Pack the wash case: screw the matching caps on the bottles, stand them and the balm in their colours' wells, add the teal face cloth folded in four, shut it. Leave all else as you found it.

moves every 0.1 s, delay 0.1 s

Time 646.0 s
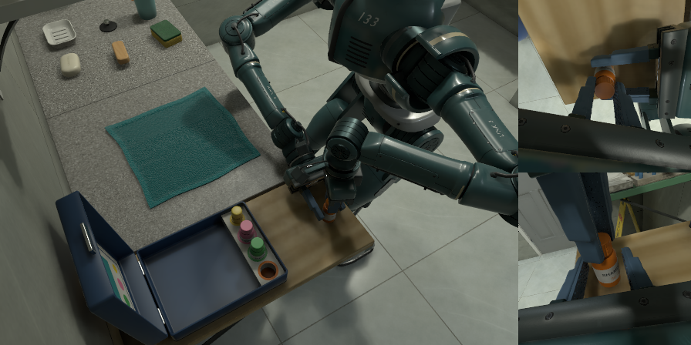C554 R537700367544524414411500454046e482665480 L535694369500600500493500600025e604638338

R487496524 L500474500500484500500
R485491530 L497471498500479500500
R485482530 L493474493500475500500e496489500
R484476528501500500490 L485483484500469500500
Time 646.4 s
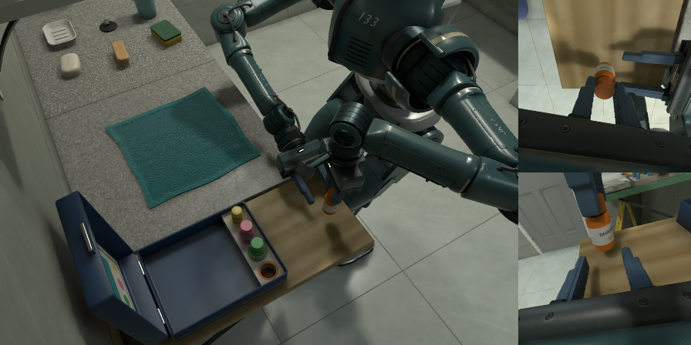C554 R531696378544524413411500455046e475660490 L533683367500600500465500594025e603636338

R482473525503499502500 L475492475500463500500
R475478525507499504500 L468498469501458500500
R465489527511499506500 L464500465500454500500
R457496530514499507500 L462500463500451500500e471484501
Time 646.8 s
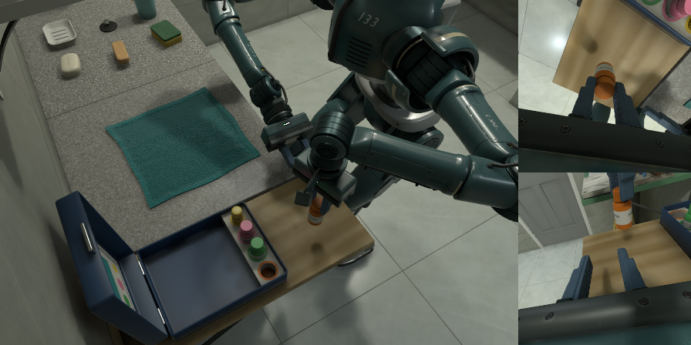C554 R520688390543535417411499454036e469643501 L521681355500600501418500557025e594631337

R455500531515499508500e496472530 L461500463499451500500
R454500531516499509500e498477528 L462499464499452501500
R454501531516499509500e500478524 L465500466500455500500
R454500531516499509500 L470503471500461500500
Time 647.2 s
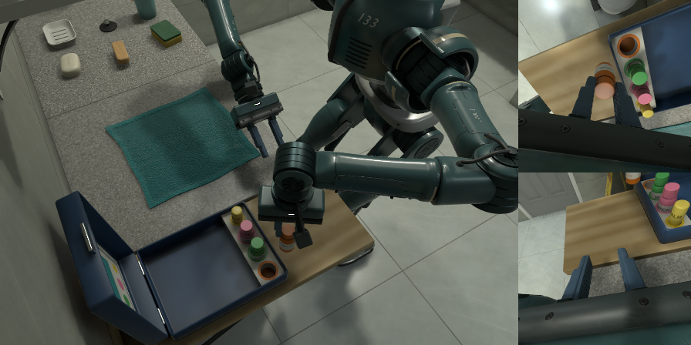C554 R501688403538557427412499453036e468632513 L506681340500600501400501491025e581625338

R455501532515499508500 L479508480499468500500
R455500532515499508500 L488512488499476501500
R454500533516499509500 L495513495499483501500
R454500532516499509500 L499510499500491500500
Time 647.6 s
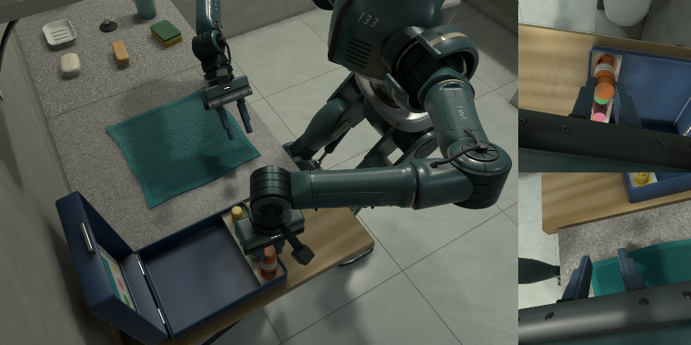C554 R481688416531576443413498451036e469625520 L500685334500600500411500455025e575625339

R454499532516499509500 L500505500500497500500
R454499533516499509500
R454499533516499509500e504486497 L500500500500500500500
R454499532516499509500e504487494
